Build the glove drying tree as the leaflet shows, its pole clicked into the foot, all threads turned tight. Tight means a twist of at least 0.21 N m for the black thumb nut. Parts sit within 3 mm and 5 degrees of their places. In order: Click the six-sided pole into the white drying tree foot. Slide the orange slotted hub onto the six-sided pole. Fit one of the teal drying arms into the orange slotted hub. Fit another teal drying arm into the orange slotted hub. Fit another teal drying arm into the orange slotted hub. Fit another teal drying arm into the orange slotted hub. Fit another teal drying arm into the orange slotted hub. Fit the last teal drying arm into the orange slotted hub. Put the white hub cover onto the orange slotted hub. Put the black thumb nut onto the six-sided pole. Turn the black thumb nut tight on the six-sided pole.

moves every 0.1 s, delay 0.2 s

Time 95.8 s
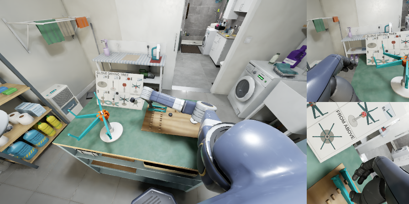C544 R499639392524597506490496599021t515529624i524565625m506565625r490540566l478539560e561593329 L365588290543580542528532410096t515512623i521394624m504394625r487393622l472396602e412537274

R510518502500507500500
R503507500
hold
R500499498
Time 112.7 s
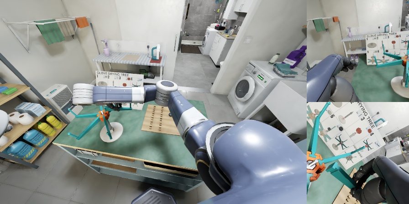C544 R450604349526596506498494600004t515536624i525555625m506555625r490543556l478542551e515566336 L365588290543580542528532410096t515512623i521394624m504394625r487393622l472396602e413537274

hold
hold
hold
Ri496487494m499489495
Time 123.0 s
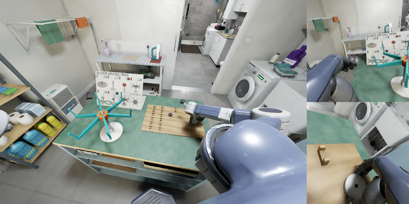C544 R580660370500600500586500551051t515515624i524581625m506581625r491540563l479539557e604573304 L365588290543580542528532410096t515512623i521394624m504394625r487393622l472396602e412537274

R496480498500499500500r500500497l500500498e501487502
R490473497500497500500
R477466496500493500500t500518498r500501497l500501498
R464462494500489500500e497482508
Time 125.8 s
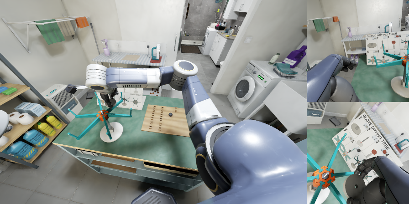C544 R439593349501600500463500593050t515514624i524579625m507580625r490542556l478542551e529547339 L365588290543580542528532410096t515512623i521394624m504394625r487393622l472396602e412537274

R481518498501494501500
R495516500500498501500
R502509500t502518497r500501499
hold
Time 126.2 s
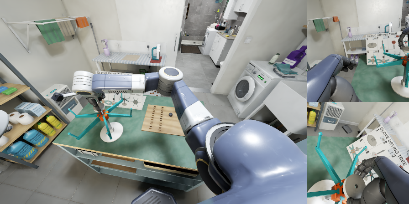C544 R426599347501600501451500587050t515514624i524579625m507580625r490542556l478542551e517552336 L365588289543580542528532410096t515512623i521394624m504394625r487393622l472396602e413537274

hold
hold
hold
hold
R503499501
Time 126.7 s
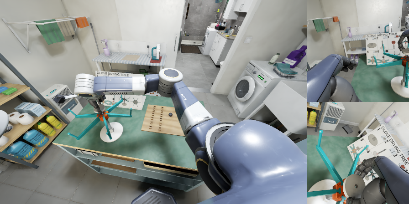C544 R426601347500600500451500587050t516514624i524579625m507580625r490543555l478542551e517554337 L365588289543580542528533410096t515512623i521394624m504394625r487393622l472396602e412537274

hold
hold
R502500499
hold
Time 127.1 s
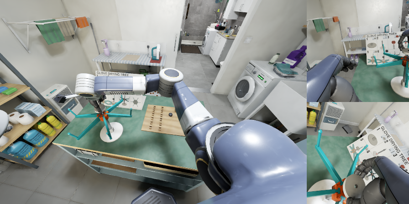C544 R426601347500600500451500587050t516514624i524579625m507580625r490543555l478542551e518554337 L365588289543580542528532410096t515512623i521394624m504394625r487393622l472396602e412537274

hold
R501502499501500499500
R501505499
R501507499e497499499
R501507499e499501500
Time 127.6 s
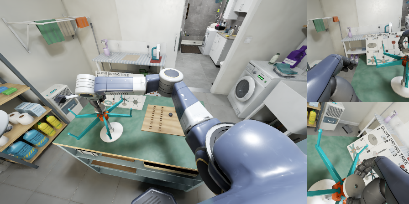C544 R426601347501600501451500587050t516514624i524579625m507580625r490543555l478542551e517554337 L365588289543580542528532410096t515512623i521394624m504394625r487393622l472396602e412537274

R501505499500500500500
R501504499
hold
hold
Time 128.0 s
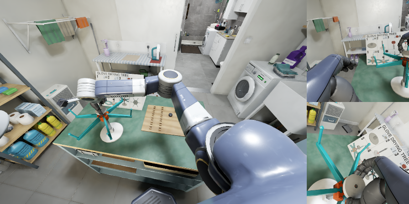C544 R426605347501600501451500587050t516514624i524579625m507580625r490543555l478542551e517556337 L365589289543580542528532410096t515512623i521394624m504394625r487393622l472396602e412537274

hold
R502504499
R502509499
R502512499
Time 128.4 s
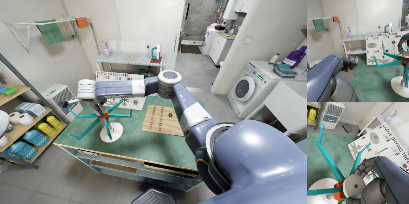C544 R426606347501600501451500587050t516514624i524579625m507580625r490543555l478542551e517556337 L365589289543580542528532410096t515512623i521394624m504394625r487393622l472396602e412537274

R502511499
R501506499
hold
hold
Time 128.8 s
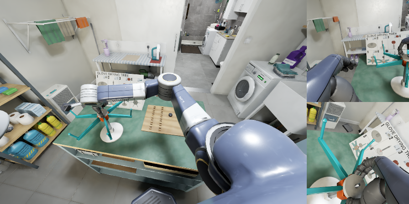C544 R426611347501600501451500587050t516514624i524579625m507580625r490543555l478542551e517559337 L365589289543580542528532410096t515512623i521394624m504394625r487393622l472396602e412537274

Rt500518497m499491499
Rt500514498i499494500m499493499
Rt500505500i500498500m500498500
Rt500499500i500501500m501501500
Rt500498500i500502500m501502500
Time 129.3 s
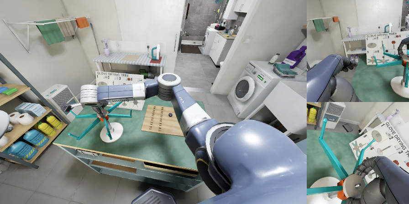C544 R426611347501600501451500587051t516514624i524580625m506580625r490543555l478542551e517559337 L365589289543580542528532410096t515512623i521394624m504394625r487393622l472396602e412537274

Rt500497500i500503500m500503500
Rt500496500i500504500m500504500
Rt500490500i500508500m500508500r500498504l501498503
Rt500492500r500499503l500499503
Rr500498507l501498506
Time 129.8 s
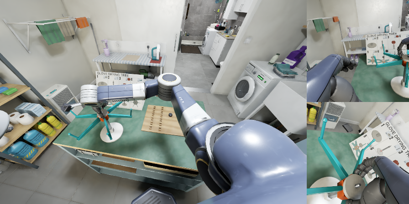C544 R426611347501600501451500587059t516510624i524584625m507585625r490543556l478542551e517559337 L365589289543580542528532410096t515512623i521394624m504394625r487393622l472396602e412537274

Rr500499504l500499503
Ri499501500m499500500
Rr500500502l500500502
R502498500
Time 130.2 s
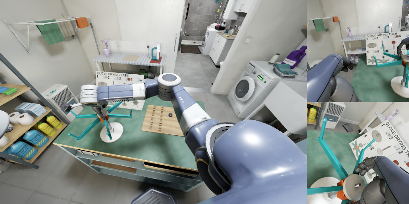C544 R426611347501600501451500587072t515503624i524590625m506590625r490540562l478540556e517559337 L365589289543580542528532410096t515512623i521394624m504394625r487393622l472396602e412537274

R502492500r500500502
R501486499r500500502l500500502
R501483499e498490499
R501483499r500500502
R502489499l501499501
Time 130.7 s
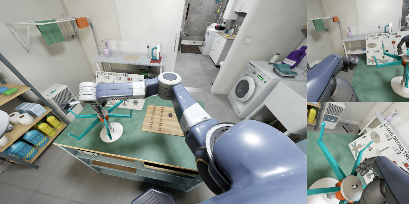C544 R426607347501600501451500587073t515503624i523590625m506590625r490540565l478540559e517558337 L365589289543580542528532410096t515512623i521394624m504394625r487393622l472396602e412537274

hold
hold
hold
R508497502t500508500i500491500m500492500
R517493505500502500500t500512500i500488500m500488500
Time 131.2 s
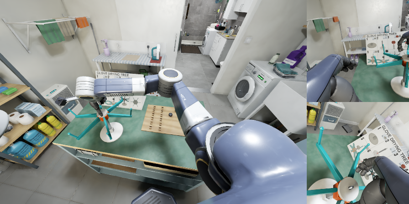C544 R426603347501600501451500587073t515503624i523590625m506590625r490540566l479539560e517554337 L365588290543580542528533410096t515512623i521394624m504394625r487393622l472396602e412537274

R533490510500504500500t499512500i500488500m500488500
R547489515499506501500t499504500i500495500m500495500e540494508
R556489518499507501500t500503500i500497500m500497500e549494507
R559491518500508500500t500503500e549494503
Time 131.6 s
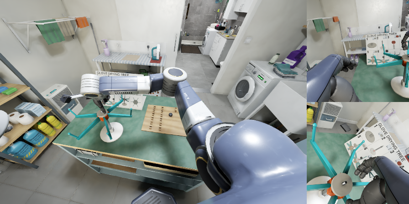C544 R434601350502600501453500589052t515513625i523579625m506580625r490540566l479539560e524554339 L365589289543580542528532410096t515512623i521394624m504394625r487393622l472396602e413537274

R559494519500508500500t500499500i500499500e549496499
R558497519500507499500t500505499i500496499m500496499r500500499l500500499
R558498518499507500500t500501500i501500500m500499500r499500500
R558501518499508500500t500506500i500498500m500498500r500500499e550503488
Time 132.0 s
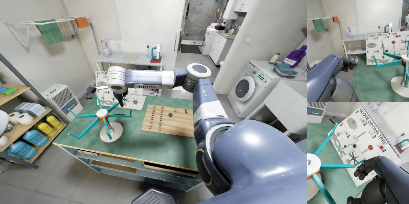C544 R458597358500600501464499593046t515516625i523577625m506577625r490540566l479539560e546551340 L365588289543580542528532410096t515512623i521394624m504394625r487393622l472396602e412537274

R556508518500507500500t500499500i500502500m500502500r500500501e547505485
R552516516500507500500t500499500i500501500e542511484
R548529515500506500500t500498500e537518483
R545539514500506499500e533522483
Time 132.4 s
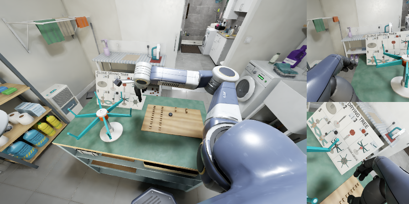C544 R483598366500600500474500597041t515519624i524575625m506575625r490540566l479539559e569552335 L365588290543580542528532410096t515512623i521394624m504394625r487393622l472396602e412537274

R543543513500506499500e528525481 Le499502500
R542544513500506500500r500500499e526524480
R542544513500505500500e523524479
R543544513500505500500e521524478
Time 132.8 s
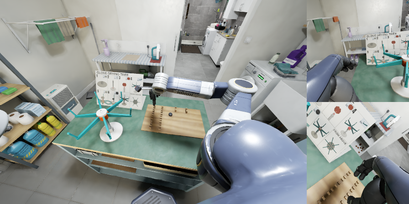C544 R503613373500600500484500599044t515517624i524576625m506577625r490540567l479539559e584562327 L365588290543580542528532410096t515512623i521394624m504394625r487393622l472396602e412537274

R543544513501506500500e518520479
R542543513501506500500
R538542512500505500500
R532539509500504500500
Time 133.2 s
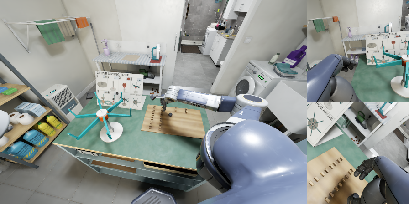C544 R522634379500600500492500600044t515517624i524576625m506577625r490540566l479539559e594572317 L365588290543580542528532410096t515512623i521394624m504394625r487393622l472396602e412537274

R520528505501503500500
R509517502e499507498
R503507500
hold
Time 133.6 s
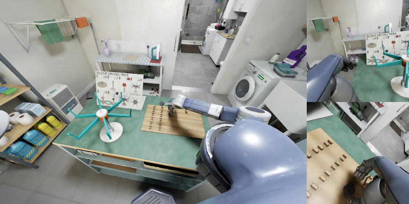C544 R535650384500600500498500600044t515517624i524576625m506577625r490540566l479539559e597580310 L365588290543580542528532410096t515512623i521394624m504394625r487393622l472396602e412537274

R500499499
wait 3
R499499498
R498499498
hold
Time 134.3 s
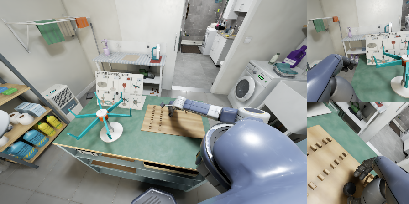C544 R536652384500600500499500600044t515517624i524576625m506577625r490540566l479539559e597581310 L365588290543580542528532410096t515512623i521394624m504394625r487393622l472396602e412537274

hold
hold
R500502499
R501506498
R501510498
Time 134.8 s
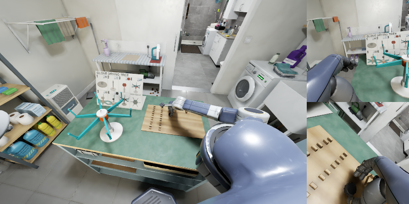C544 R535652384500600500499500600044t515517624i524576625m506577625r490540566l479539559e597581310 L365588290543580542528532410096t515512623i521394624m504394625r487393622l472396602e412537274

R501512499
R500511499
R500508499
R500503499
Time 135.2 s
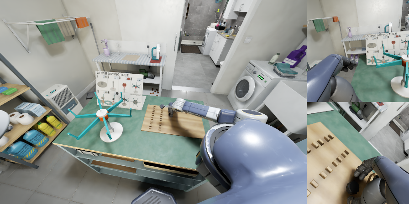C544 R536657384500600500499500600044t515517624i524576625m506577625r490540566l479539559e596584310 L365588290543580542528532410096t515512623i521394624m504394625r487393622l472396602e412537274

hold
hold
Rt500509500i500492500m500492500
Rt500512500i500488500m500489500
Rt500512500i500488500m500489500
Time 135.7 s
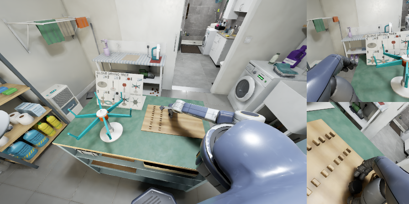C544 R536659384500600500498500600044t515517624i524576625m506577625r490540566l479539559e596585309 L365588290543580542528532410096t515512623i521394624m504394625r487393622l472396602e412537274

Rt500501500i500499500m500499500
Rt501506498i499499499m500498499r500500499
Rt501513496i499496498m500495498r500500497l500500498
Rt501516495i499493498m500493497l501500497
